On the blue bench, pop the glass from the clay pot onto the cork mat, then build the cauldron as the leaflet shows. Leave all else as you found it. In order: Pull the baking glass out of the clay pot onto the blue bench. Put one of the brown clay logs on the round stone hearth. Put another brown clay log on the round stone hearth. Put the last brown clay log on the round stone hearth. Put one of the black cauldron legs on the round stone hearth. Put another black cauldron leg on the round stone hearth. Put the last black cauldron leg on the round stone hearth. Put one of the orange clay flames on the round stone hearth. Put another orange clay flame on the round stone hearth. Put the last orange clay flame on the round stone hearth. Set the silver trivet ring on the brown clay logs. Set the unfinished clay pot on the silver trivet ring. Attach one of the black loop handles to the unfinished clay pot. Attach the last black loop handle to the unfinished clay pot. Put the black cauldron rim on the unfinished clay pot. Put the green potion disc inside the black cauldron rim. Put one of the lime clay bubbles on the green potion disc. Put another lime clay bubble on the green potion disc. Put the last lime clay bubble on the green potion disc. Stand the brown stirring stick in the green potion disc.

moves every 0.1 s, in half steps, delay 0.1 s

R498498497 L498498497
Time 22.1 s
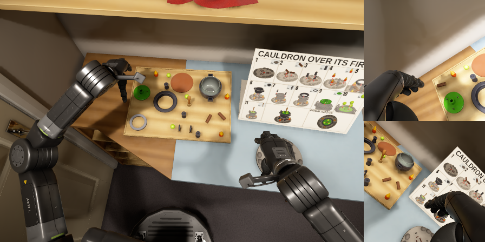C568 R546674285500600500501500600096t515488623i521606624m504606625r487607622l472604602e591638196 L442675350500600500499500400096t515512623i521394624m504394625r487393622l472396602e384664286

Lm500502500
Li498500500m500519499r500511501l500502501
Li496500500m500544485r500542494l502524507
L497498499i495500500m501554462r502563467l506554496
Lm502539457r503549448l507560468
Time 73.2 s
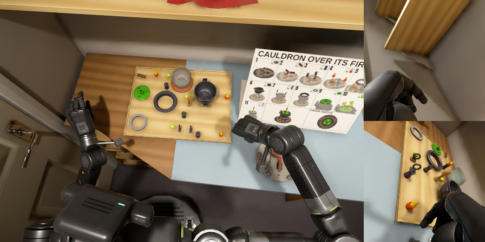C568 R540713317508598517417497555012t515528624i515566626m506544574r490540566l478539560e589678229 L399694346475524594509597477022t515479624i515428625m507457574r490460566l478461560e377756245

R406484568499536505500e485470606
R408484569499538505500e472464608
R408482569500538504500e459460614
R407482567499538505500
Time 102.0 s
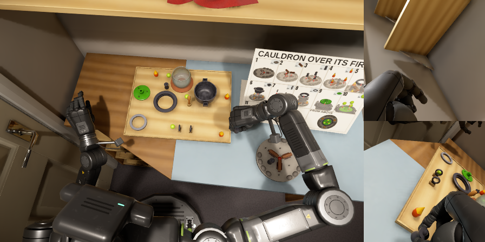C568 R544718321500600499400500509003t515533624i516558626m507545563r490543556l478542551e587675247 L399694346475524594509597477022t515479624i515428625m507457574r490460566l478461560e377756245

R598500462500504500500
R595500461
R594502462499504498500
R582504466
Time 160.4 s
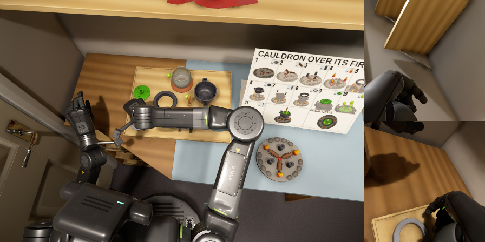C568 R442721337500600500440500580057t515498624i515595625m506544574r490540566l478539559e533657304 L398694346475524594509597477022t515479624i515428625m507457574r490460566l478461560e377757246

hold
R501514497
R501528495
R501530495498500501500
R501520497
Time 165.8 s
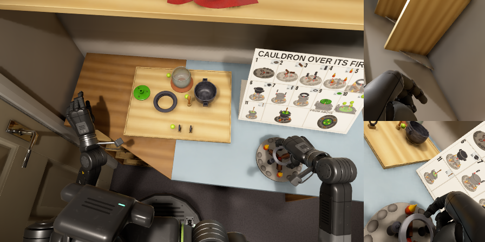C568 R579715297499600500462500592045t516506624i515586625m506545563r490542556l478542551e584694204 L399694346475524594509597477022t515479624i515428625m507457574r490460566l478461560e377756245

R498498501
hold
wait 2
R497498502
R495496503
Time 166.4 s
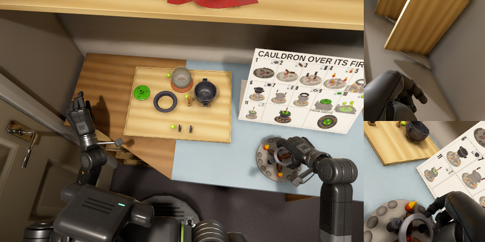C568 R579716297500600500462500592045t516506624i515586625m506545563r490542556l478542551e584694205 L399694346475524594509597477022t515479624i515428625m507457574r490460566l478461560e377756245

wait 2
R498498501
hold
R498500501497500499500
R499504503496500500500
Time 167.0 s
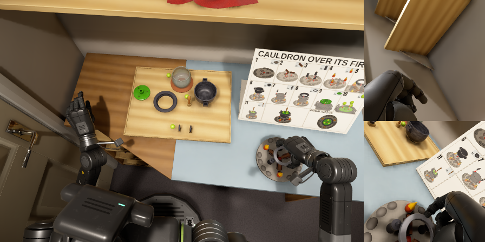C568 R579716298500600499462501592045t516506624i515586625m506545563r490542556l478542551e584693205 L399694346475524594509597477022t515479624i515428625m507457574r490460566l478461560e377756245

R498506504496500500500
R498506501
R498506501
R497506499
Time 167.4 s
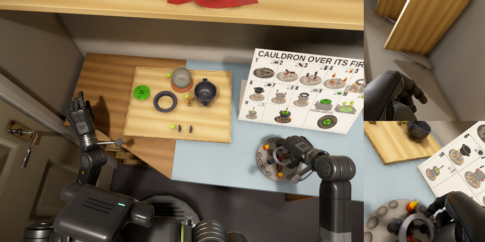C568 R579717298500600497462502592045t516506624i515586625m506545563r490542556l478542551e584693206 L399694346475524594509597477022t515479624i515428625m507457574r490460566l478461560e377756245

R497506499
R498506501
R498502501t500508500i500492500
Rt500501500i500500501
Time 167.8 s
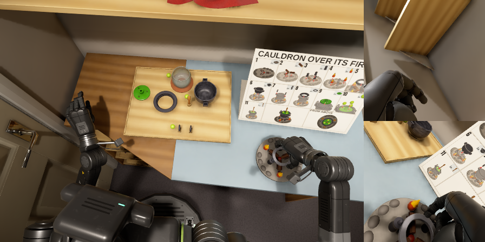C568 R579719298500600497462502592045t516506624i515586625m506545563r490542556l478542551e584693205 L399694346475524594509597477022t515479624i515428625m507457574r490460566l478461560e377756245

Rt500499500i500501500
Rt500498500i500501500
Rt500498500i500501500
Rt500497500i500502500
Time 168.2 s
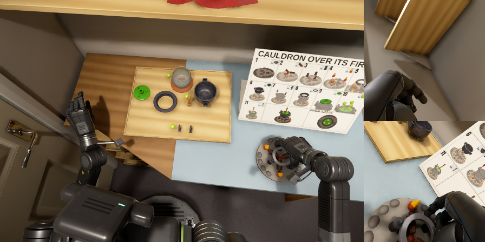C568 R579719298500600497462502592048t515504624i515589625m506545563r490542556l478542551e584693205 L399694346475524594509597477022t515479624i515428625m507457574r490460566l478461560e377756245

Rt500493500i500508500m500499504r500500503l500499503
Rt500494500i500507500m500500506r500499504
Rt500497500m500500506r500498507l501498506
Rm500500506l500499504
Rm500499505r500499504l500500503
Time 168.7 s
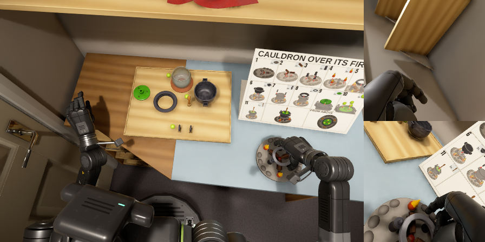C568 R579719298500600497462502592058t515497624i515596625m506545569r490540562l478540556e584693205 L399694346475524594509597477022t515479624i515428625m507457574r490460566l478461560e377756245

Rr500500502l500500502
Rr500500502
Rm500500501
Rr500500501l501500501
R498490501
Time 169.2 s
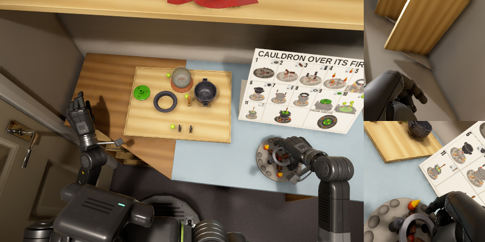C568 R579719298500600497462502592058t515497624i515596625m506544574r490540565l478539559e584693205 L399694346475524594509597477022t515479624i515428625m507457574r490460566l478461560e377756245

R498476501
R490462510
R472452528
R449456548t500495500i500505500
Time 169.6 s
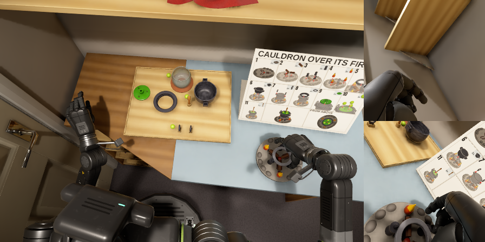C568 R578713299500600497462502593058t515497624i515596625m506544574r490540566l479539559e585692207 L399694346475524594509597478022t515479624i515428625m507457574r490460566l478461560e377756245

R432470562t500491499i500509498
R424480572
R421484575500502500500t500496499
R420488574500510500500
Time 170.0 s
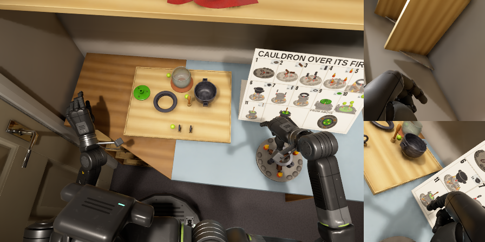C568 R562707315500600497462503593071t515488623i515605624m506544574r490540566l479539559e589681223 L399694346475524594509597477022t515479624i515428625m507457574r490460566l478461560e377756245

R420486574500520500500
R421486571502530499500
R423486570502534499500
R427486565502536499500e479452584
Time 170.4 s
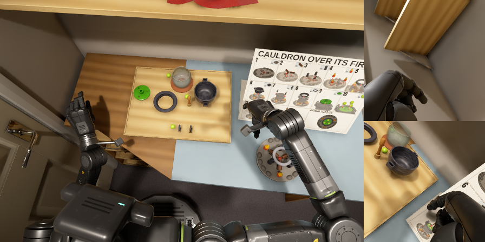C568 R547705329500600497478503597072t515488623i515605623m506544574r490540566l479539559e588675237 L399694346475524594509597477022t515479624i515428625m507457574r490460566l478461560e377756245

R434486561502538499500e474448582
R435486559504538500500
R436490558502538499500
R437486559502538499500
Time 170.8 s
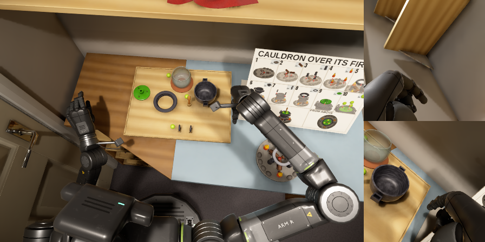C568 R532702344499600498508502600072t515488623i515605623m506544574r490540566l479539559e581662260 L399694346475524594509597477022t515479624i515428625m507457574r490460566l478461560e377757245

R435488559502538499500
R431488561502538499500
R430492563502538499500
R437510555502534499500e427478574
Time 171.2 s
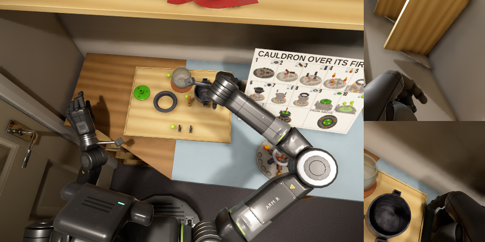C568 R520701356499600498532502595072t515488623i515605623m506544574r490540566l479539559e571656275 L399694346475524594509597477022t515479624i515428625m507457574r490460566l478461560e377756246

R451532542503528498500e437490559
R468542525502520499500
R485538511503512501500
R497526502503508501500
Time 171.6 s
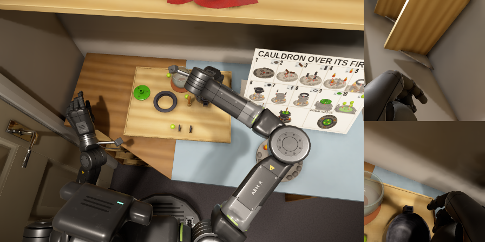C568 R511708364500600499549501587072t515488623i515605623m506544574r490540566l479539559e558654288 L398694346475524594509597477022t515479624i515428625m507457574r490460566l478461560e377756245

hold
hold
hold
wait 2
R500498496
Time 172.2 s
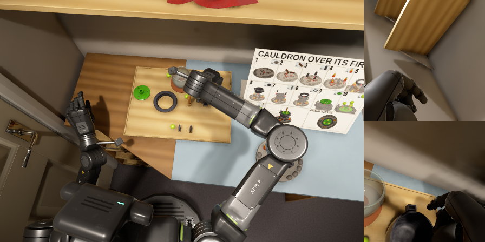C568 R511710364500600500551500586072t515488623i515605623m506544574r490540566l479539559e557655290 L398694346475524594509597477022t515479624i515428625m507457574r490460566l478461560e377756245

hold
hold
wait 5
R499514498
R499528498500498500500
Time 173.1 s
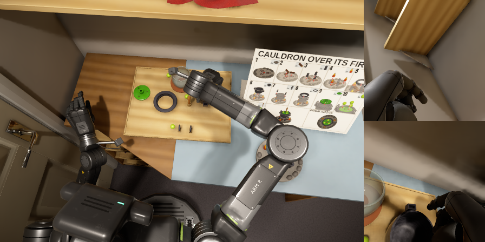C568 R511710364500600500551500586072t515488623i515605623m506544574r490540566l479539559e557656290 L399694346475524594509597477022t515479624i515428625m507457574r490460566l478461560e377756245

R499530498
R499520498
R499510498
hold
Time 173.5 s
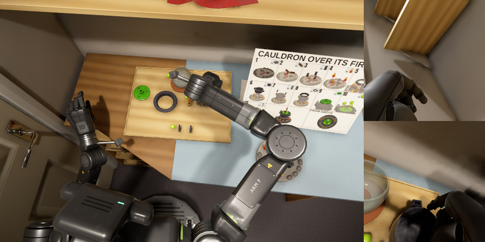C568 R511716364500600500550501586072t515488623i515605623m506544574r490540566l479539559e558658290 L399694346475524594509597477022t515479624i515428625m507457574r490460566l478461560e377756245

hold
Rt500502501i500491502
R499498498t500504501i500489502
Rt500505501i500490501
Rt500505501i500499500
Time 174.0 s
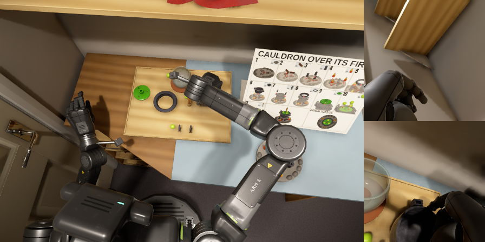C568 R511717364500600500550501586066t515490623i515597625m506544574r490540566l479539559e558659290 L399694346475524594509597477022t515479624i515428625m507457574r490460566l478461560e377756245

Rt500510503i500492502m500500499
Rt500519504i501483502m500500497r500500497l500500498
Rt500524504i501474501
Rm500500497r500500497l501500497
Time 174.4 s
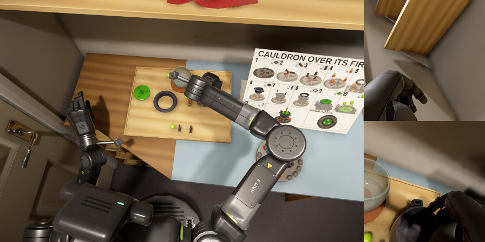C568 R511717364500600500550501586062t515493625i515596625m506544572r490540564l479540558e558659290 L398694346475524594509597477022t515479624i515428625m507457574r490460566l478461560e377756245

Rm500500497r500500497
Ri501477501m500500497r500500497l501501498
Rm500500497r500500497l500500498
R499496498
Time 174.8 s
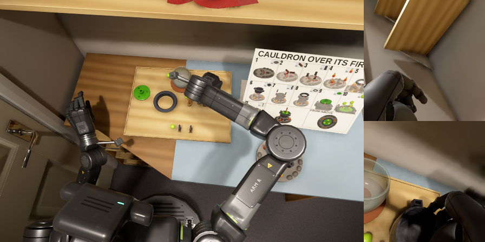C568 R511717364500600500550500586061t515494625i515596625m506544569r490540561l479540555e558659290 L398694346475524594509597477022t515479624i515428625m507457574r490460566l478461560e377756245

R499488498m500500497r500501497l500500498
R501476495
R513460474m500500497l500501498e519482480
R527452450500498500500e534476459
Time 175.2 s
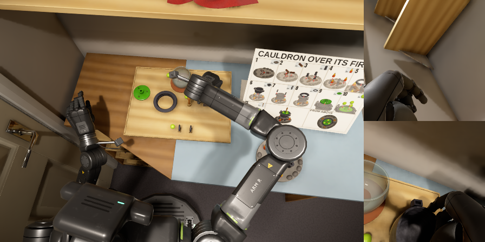C568 R511714363500600500550501586061t515494625i515596625m506544565r490541558l479540553e559657288 L398694346475524594509597477022t515479624i515428625m507457574r490460566l478461560e377756245

R543460427500486500500m500501498r499501499
R551476413500474500500
R551484408500466500500t500521503r500501499l500501499
R544488412497462499500
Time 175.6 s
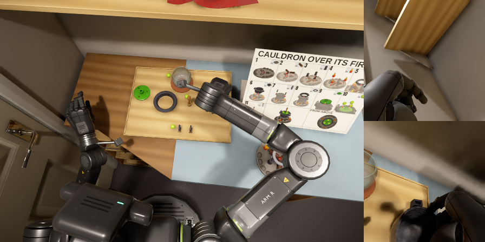C568 R519707350500600500542500591061t515494625i515596625m506545563r490541557l478541552e570656276 L398694346475524594509597477022t515479624i515428625m507457574r490460566l478461560e377756245

R537488421497462499500
R537488428500462500500i501476501r499501499
R545490437500462500500
R552490447500462500500
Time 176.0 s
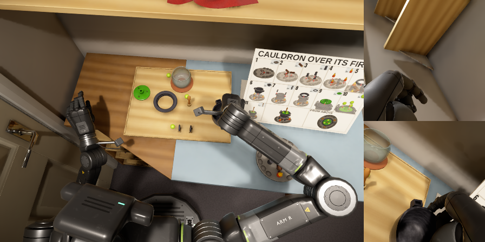C568 R529705331500600500512500599062t515494625i515595625m506545563r490542556l478542551e585667251 L399694346475524594509597477022t515479624i515428625m507457574r490460566l478461560e377756245

R559490454500462500500
R562490460500462500500
R560490461500460500500
R559490459499460498500
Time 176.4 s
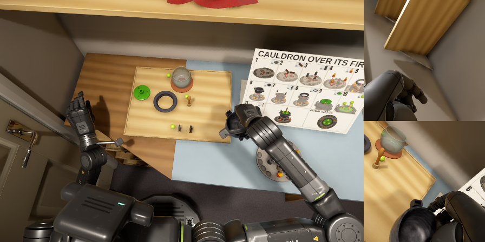C568 R540704323500600500488500599062t515493625i515595625m506545563r489543556l478542551e588674237 L399694346475524594509597477022t515479624i515428625m507457574r490460566l478461560e377756245

R558488457499462498500
R557490455499462498500
R561490453500462500500e494532462
R564490454500462500500e495532468
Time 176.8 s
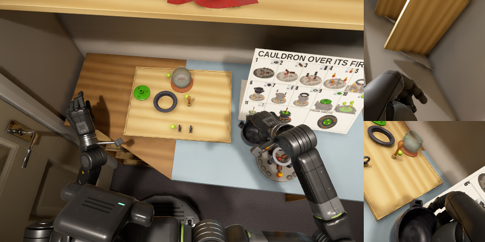C568 R555702313500600500457500590062t515493625i515595625m506545563r489543556l478542551e588683222 L399694346475524594509597477022t515479624i515428625m507457574r490460566l478461560e377756245

R569488456500460500500e496524477
R573490455499462498500
R573496455499466498500
R566504462499470498500
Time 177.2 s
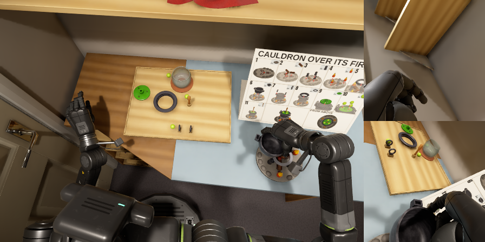C568 R568701304500600501436499577062t515493625i515595625m506545563r489543556l478542551e588687219 L399694346475524594509597478022t515479624i515428625m507457574r490460566l478461560e377756245

R545514474497478499500
R526520485497486499500
R509514495499494498500
hold
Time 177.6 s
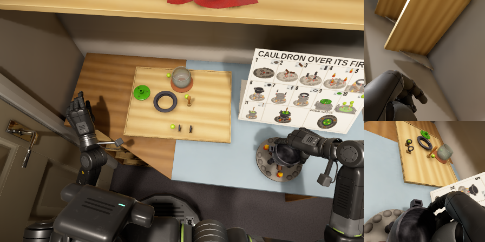C568 R579704297500600500424500565062t515493625i515595625m506545563r489543556l478542551e587688216 L399694346475524594509597477022t515479624i515428625m507457574r490460566l478461560e377756245

hold
hold
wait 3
R497496502
hold
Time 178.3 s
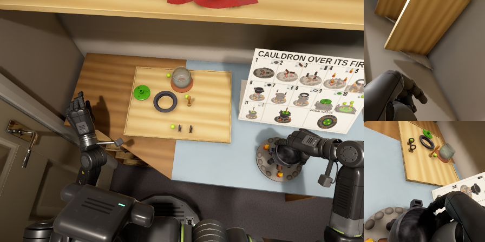C568 R579704298500600500424500565062t515493625i515595625m506545563r489543556l478542551e587688216 L399694346475524594509597477022t515479624i515428625m507457574r490460566l478461560e377756245

hold
hold
R498500501
R498504501
R498506501
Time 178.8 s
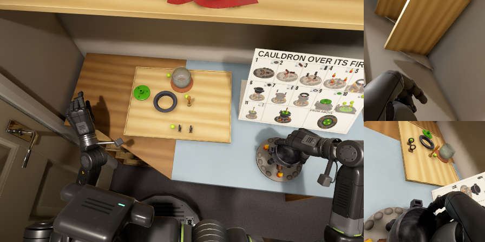C568 R579705298500600500424500565062t515493625i515595625m506545563r489543556l478542551e587688216 L399694346475524594509597477022t515479624i515428625m507457574r490460566l478461560e377756245

R498506501
R498506501
R497506499
R497506499
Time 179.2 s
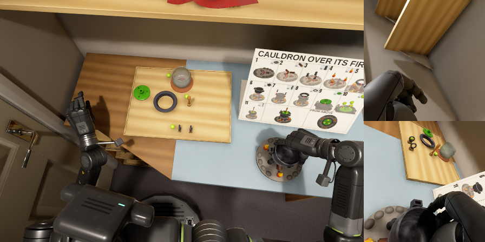C568 R579707298500600500424500565062t515493625i515595625m506545563r489543556l478542551e587688216 L399694346475524594509597477022t515479624i515428625m507457574r490460566l478461560e377756245

R497504499
R497502499t500510502i500488501
Rt499500500i500499500
R498498501t500499500i500501500
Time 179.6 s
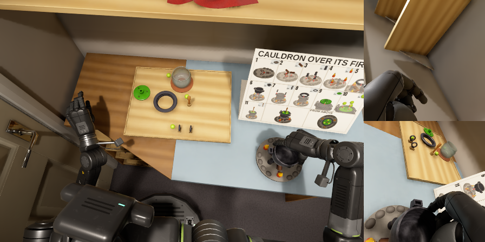C568 R579708298500600500424500565066t515491624i515597625m506545563r489543556l478542551e587688215 L399694346475524594509597477022t515479624i515428625m507457574r490460566l478461560e377756245

Rt500499500i500501500
Rt500499500i500502501
Rt500499500i500502501
Rt500498499i500508498m500499504r500500503l500499503
Ri501507497m500498507r500499503
Ri501507498m500498507r500498507l501498506
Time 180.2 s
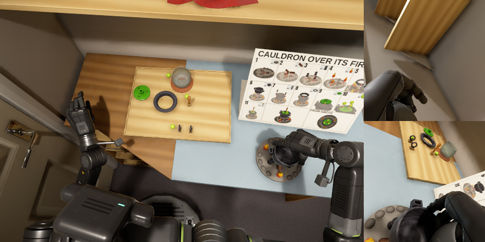C568 R579708298500600500424500565069t515489623i515601625m506544564r489542556l478541551e587688215 L399694346475524594509597477022t515479624i515428625m507457574r490460566l478461560e377756245

Ri500502499m500500506r500499504l501499503
Ri500501500m500501504r500500504l500500503
Rm500501503r500500502l500500502
Rr500500502
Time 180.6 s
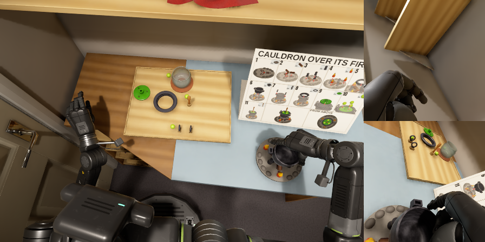C568 R579708298500600500424500565072t515488623i515606623m506543573r490541563l478540557e587688215 L399694346475524594509597477022t515479624i515428625m507457574r490460566l478461560e377756245

Rr500500502l501500501
Rl501500501
hold
Rr500499501
Rl500499501
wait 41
R497474499
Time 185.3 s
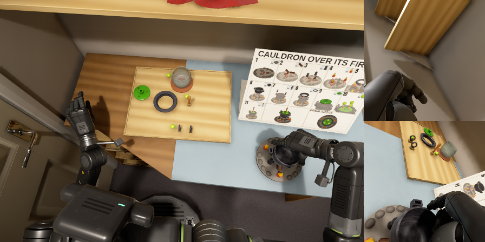C568 R579708298500600500424500565072t515488623i515606624m506544574r490540566l478539560e587688215 L399694346475524594509597477022t515479624i515428625m507457574r490460566l478461560e377756245

R494454501500502500500
R465454511500508500500e503496517
R434472522500516500500
R411488530499524498500
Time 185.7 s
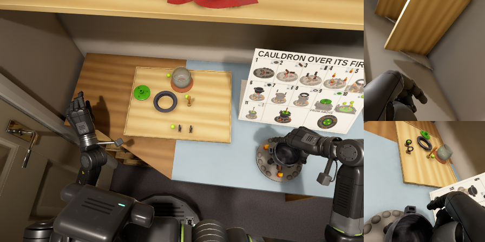C568 R576701299500600500425500567072t515488623i515606624m506544574r490540566l478539560e588687218 L399694346475524594509597477022t515479624i515428625m507457574r490460566l478461560e377756245

R399500533500528500500t500506502i499492502
R393506534500532500500t500511502i499486502
R393510534501536502500t500514501i500484501
R394512536501538502500i500489500
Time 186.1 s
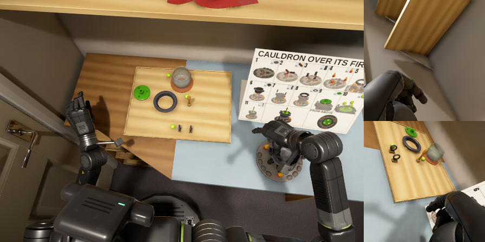C568 R553701307501600499443501582059t515495624i514594626m506544574r490540566l478539560e588683222 L399694346475524594509597477022t515479624i515428625m507457574r490460566l478461560e377756245

R397514534501538502500i500490500
R397514534500538500500i500488500
R397514534500538500500t500502498i500489500
R395516535501538502500t500508500i500495500e484438600 Le499500498
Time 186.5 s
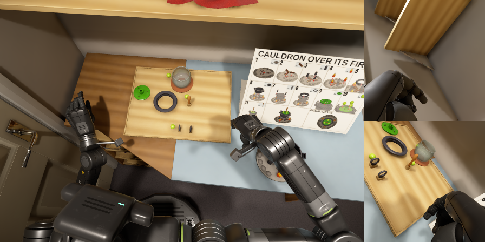C568 R535704313501600499464501593043t515504625i515582626m506544574r490540566l478539560e589677232 L399694346475524594509597477022t515479624i515428625m507457574r490460566l478461560e377756245

R395518535501538502500t500511500i500496500
R397518534503536501500t500511500
R396524532500532500500t500499500
R410524529501528502500t501504500i501492499m500500499r500500499l501501499
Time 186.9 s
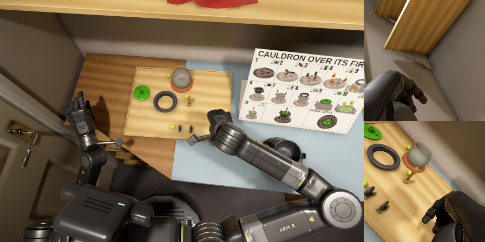C568 R513708321500600499490501600030t515515625i515575626m506544574r490540566l478539560e583663256 L399694346475524594509597477022t515479624i515428625m507457574r490460566l478461560e377756245

R426524524501522502500t500501500i500499500m500500501r501500500l501500500e436466590
R448524514501514502500t500505500m500500501
R469520506500508500500t500504499i500499499
R488512503500504500500t500503500i500501500r499500500
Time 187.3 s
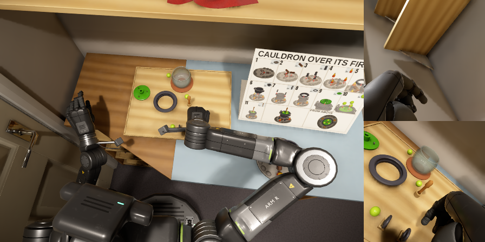C568 R497714327500600499506501600026t515517625i515572625m506543574r491540566l479539560e570656276 L398694346475524594509597477022t515479624i515428625m507457574r490460566l478461560e377756245

hold
hold
hold
R498498497
